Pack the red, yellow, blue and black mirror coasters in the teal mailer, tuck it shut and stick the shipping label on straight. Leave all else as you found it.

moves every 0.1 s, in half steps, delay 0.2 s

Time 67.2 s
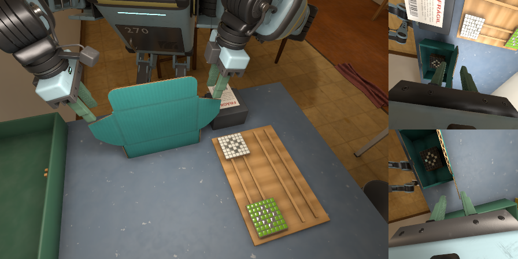C554 R446596333521598502520498402035e399562397 L516597351481598493526498403035e576577405

R466500491500508500500 L472498473500506500500 B494495518
R466500489500508500500 L469498469500508500500 B493495520
R466498489500508500500 L469500469498508500500 B492495521
R464500491500508502500 L469502469498508500500 B492494522
R460500489500508502500 L467500467500508500500 B492494522
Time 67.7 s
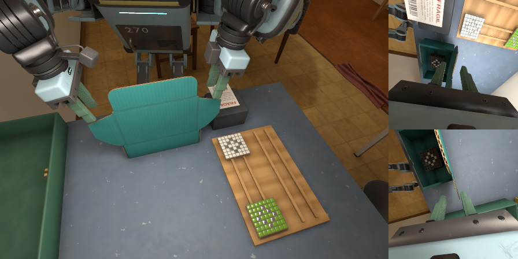C554 R447596333521598502520498402035e398562396 L517597351480598493526498404035e571575410

R458502487500508500500 L463500465500510500500 B491494523
R458502487500510500500 L465500465500510500500 B491494523
R460500489500510500500 L465498465500508500500 B492494523
R460498487500510500500e472494504 L465500465500508500500 B492494523
R462500487500510500500 L465502465498510500500 B492494523
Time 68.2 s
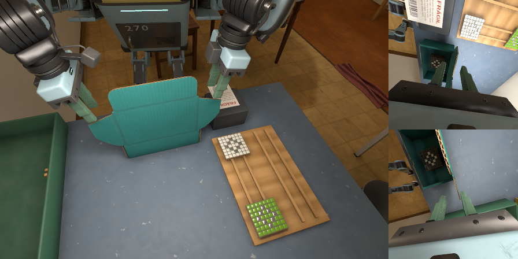C554 R446596333521598502520498402035e397563395 L517597351480598493526498404035e562573417

R464500489500508500500 L467500467498510500500 B492494522
R464502489500508500500 L469500469500508500500 B492494521
R464500489500508500500 L469498469500508500500 B492494520
R466500491500508500500 L469500471500508500500 B493495519
R470500491498506500500 L474500474500506500500 B493495518
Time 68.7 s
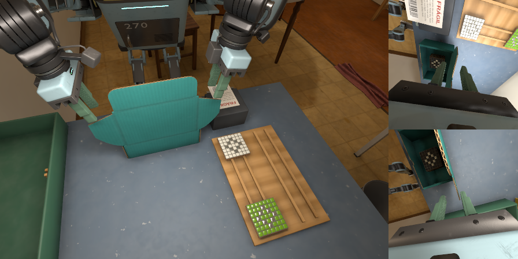C554 R446597333520598503520498402035e395562395 L517597351480598493526498403035e552571423

R474500490498506500500 L478500476498506498500 B494496516
R476498492500506500500 L480498478498506498500 B495496515
R478498492500504500500 L482498480500504500500 B496497513
R482500492500504500500 L486502482500502500500 B496497511
R486500494500504500500 L488502488500504500500 B497498508
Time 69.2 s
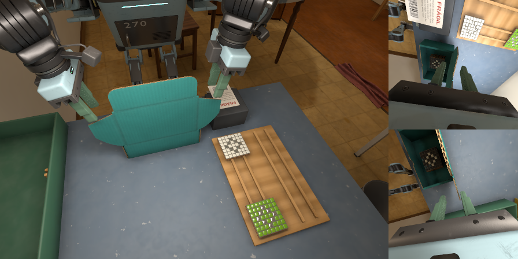C554 R447596333521598502521498402035e394562394 L517597351481598493527498404035e541569427

R490500498 L492500492 B497498506
R494500498500502500500 L496500494 B498499504
L498500496
hold
hold
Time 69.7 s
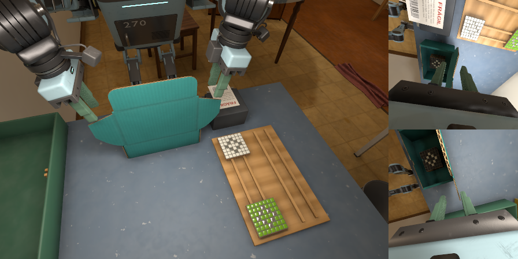C554 R447596333521598502520498402035e394562393 L517597351481598492527498404035e536568428

hold
hold
R500520502 L500516496
R502538502 L500532490500498500493
R500546500 L500534490
R502542500500500500480 L498528494500500500483
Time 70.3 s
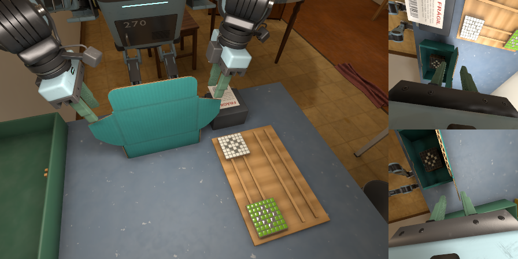C554 R447599333521598502520498402035e392564393 L517599351481598492527498404035e536570428

R502530502 L500520498
R500520502500500500473 L500514498500500500492
R500514500 L500510498
R500512500 L500510500500498500497
R500512504502510500500 L500510502500488500500
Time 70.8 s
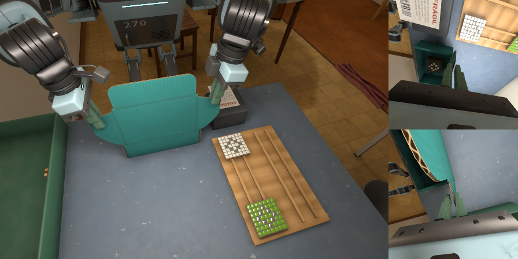C554 R447607333521598502520497402003e389567392 L517605349481598492527498404004e537573427

R500510508502522500500 L498510504500478500504
R500506508502526500500 L498510504500474500500
R500502506502516500500 L498506504500482500500
hold
hold
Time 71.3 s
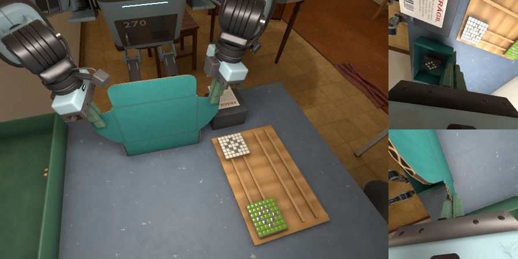C554 R447609335521598499505498400003e385567392 L516606351482598489541497409003e543575429

R500500500500500500500 L500500500500500500500
hold
hold
hold
hold
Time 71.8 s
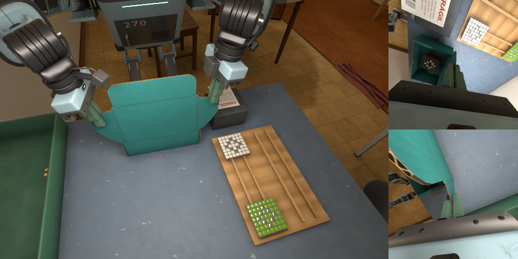C554 R447609335521598499505498400003e385566392 L516606351482598489542497409003e544575429

R500502502500510500500 L500504502500490500500
R500502504502520500500 L498506504502480502500
R502502508502528500500 L496506506502472502500
R502502510500534498500 L494506506500466502500
R502502512500536498500 L492506508500462502500
R504502512500538500500 L490506508500462500500
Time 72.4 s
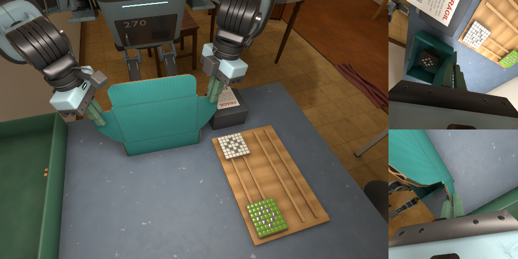C554 R447609337521598495485498401004e381565393 L516606352484598486559498419004e547576430

R504502512500538500500 L490506508500462500500
R506502514500536498500 L490506506500462502500
R506502514500536498500 L488506506498462502500e510498504
R506502514500538498500 L488506506498462502500e512496508
R508502512500538498500 L486506506498462502500
